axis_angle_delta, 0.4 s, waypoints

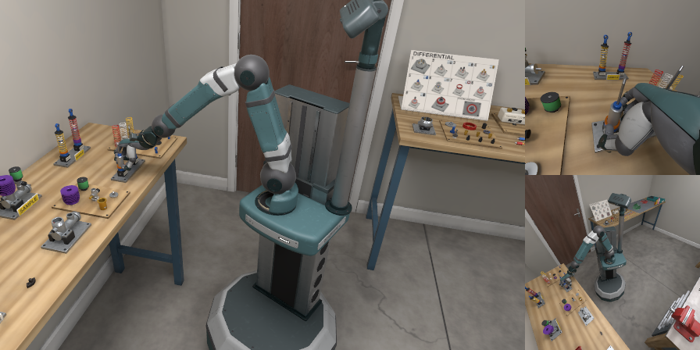R 308 -489 33, 50 -10 -86, -18 -98 1, 13, tips 17 27 107, 18 66 108, 6 45 65. Base. Camera 968 582 790, -68 -49 -54, -61 79 6

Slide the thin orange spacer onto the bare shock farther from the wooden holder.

position: 0.0 0.0 -0.1; rotation: 0.60 0.39 -0.70 0.7; gripper: 0.0; thumb: 0.1 0.2 0.2; index: 0.0 -0.2 0.5; middle: 0.0 0.0 -0.1
base: 0.0 0.0 0.0
